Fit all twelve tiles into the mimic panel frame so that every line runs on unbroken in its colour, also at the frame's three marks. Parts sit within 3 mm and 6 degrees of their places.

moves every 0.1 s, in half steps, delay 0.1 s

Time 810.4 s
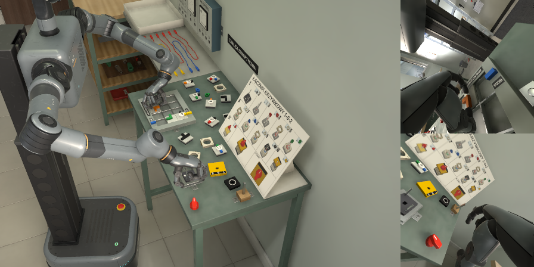C542 R489781507517594470596490525039t517508616i527584617m506544575r487540567e387697477 L446810645516590460583510556019t517478607i526429609m506455564r487458557e387746717

L518460475502496501500m500500507r500501506
L535460452502492501500t501506500i501494500m500500505r500501506
L551468429503488499500t501510504i501490504
L560480413503484499500
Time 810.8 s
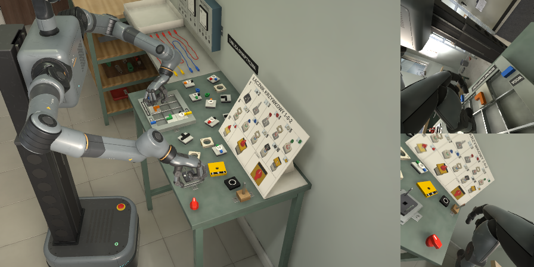C542 R489781507517594470596490525039t517508616i527584617m506544575r487540567e387697477 L451802638517591462580510559023t517481608i526426609m506456573r487460565e394747714

L562488410503482499500m500500501
L562494410503482499500t500502501
L561498411503484499500
L564506410503484499500e561510436
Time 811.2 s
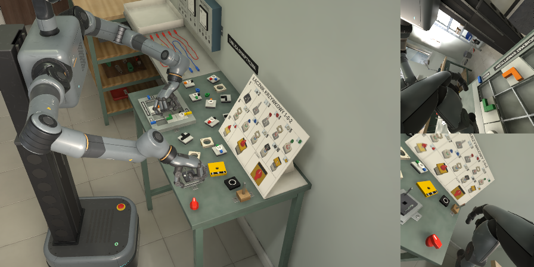C542 R489781507517594470596490525039t517508616i527584617m506544575r487540567e387697477 L463800621521591466573508568033t517488611i527419613m506456575r487460566e404751705

L563514412503482499500
L557520420501484498500
L543528436501488498500
L527530460501492498500
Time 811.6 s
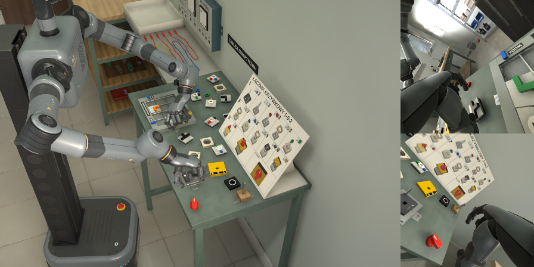C542 R489781507517594470596490525039t517508616i527584617m506544575r487540567e387697477 L477802602525592470565507576034t517488611i527419613m506456575r487460566e416753690

L513528482
L503520497
hold
L499502502
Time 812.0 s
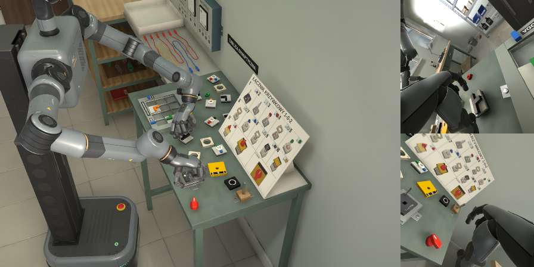C542 R489781507517594470596490525039t517508616i527584617m506544575r487540567e387697477 L480808596526592471562506578034t517488611i527419613m506456575r487460566e419755684

hold
hold
L500504500
L502508501
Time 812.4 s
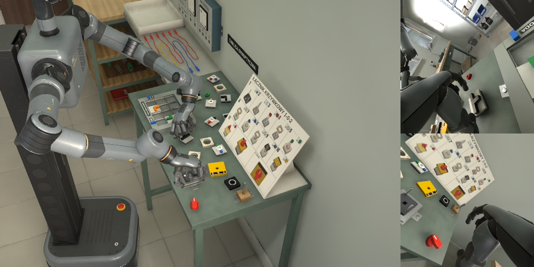C542 R489781507517594470596490525039t517508616i527584617m506544575r487540567e387697477 L480808597527592471562506578034t517488611i527419613m506456575r487460566e419755684

L502514501
L500518500
L500516500
L500510500
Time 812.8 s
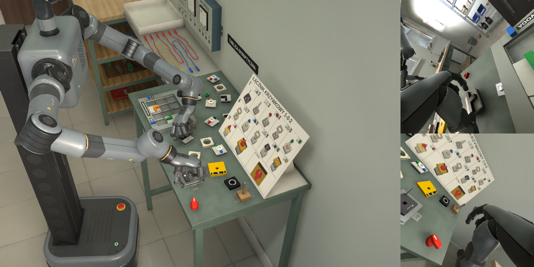C542 R489781507517594470596490525039t517508616i527584617m506544575r487540567e387697477 L481812597527592471562506578034t517488611i527419613m506456575r487460566e418755683

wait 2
Lt500497496i500503496
Lt500495496i500505496
hold
Lt500496499i500504499
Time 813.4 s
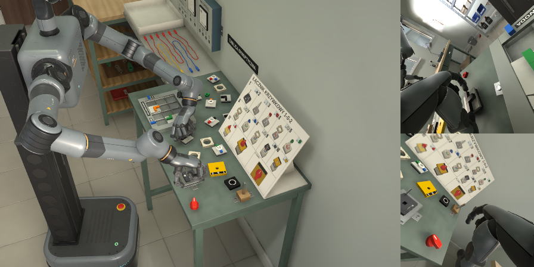C542 R489781507517594470596490525039t517508616i527584617m506544575r487540567e387697477 L481812597527592471562506578030t518485609i527422610m506456575r487460566e418756682

Lt500499500i500501500
Lt500497499i500503499m500500499
Lt500495499i500505499m500500497r500500497
Lt500493499i499506498
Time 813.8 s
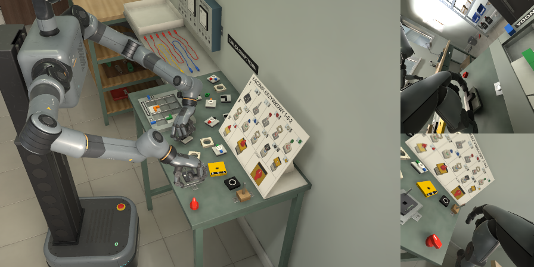C542 R489781507517594470596490525039t517508616i527584617m506544575r487540567e387697477 L481812597527592471562506578026t517483607i527424609m506456574r487460566e418756682

Lm500500497r500500497
Li500506498m500500497r500500497
Lm500500497r500500497
Lm500500497
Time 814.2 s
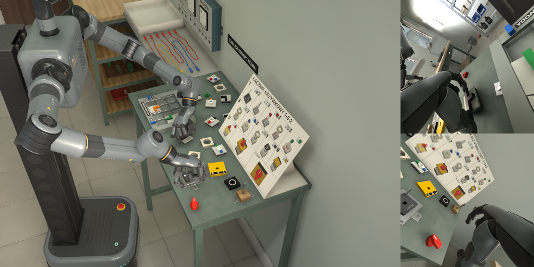C542 R489781507517594470596490525039t517508616i527584617m506544575r487540567e387697477 L481812597527592471562506578025t516482608i527425608m506456570r487460562e418756682

Lt502494499m500500497r500500497
hold
L500492500m500500497r500499497
L499482502500498500500
L497464507500494500500
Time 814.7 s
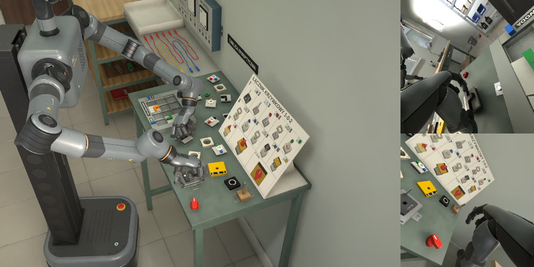C542 R489781507517594470596490525039t517508616i527584617m506544575r487540567e387697477 L481811597527592471562506578025t517482608i527425608m506456566r487460558e418755683

L494452517500490500500m500499498r500499499
L490452535500480500500
L487462551500470500500
L484474559499466502500r500499499
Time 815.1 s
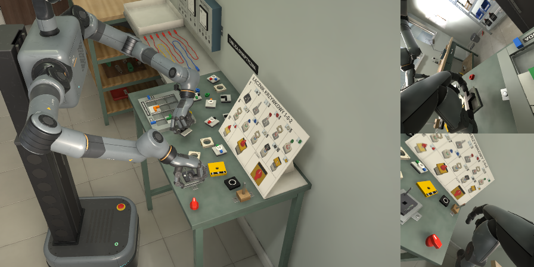C542 R489782507517594470596490525039t517508616i527584617m506544575r487540567e387697477 L480803601529592474555506583025t517482608i527425608m506455564r487459557e415754689

L484482559499466502500
L485486557500466500500
L486490555500466500500
L486492555500464500500
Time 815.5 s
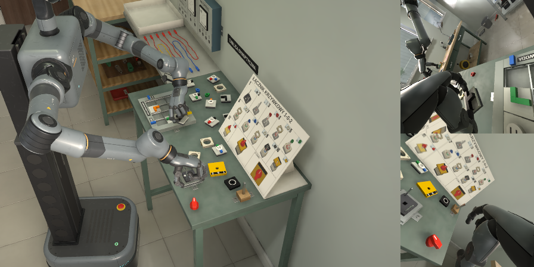C542 R489781507517594470596490525039t517508616i527584617m506544575r487540567e387697477 L476798614535592482531506595025t517482608i527425608m506455564r486458556e404754702

L487494558500464500500
L485496557500466500500
L485498557501466498500
L487500558501466498500
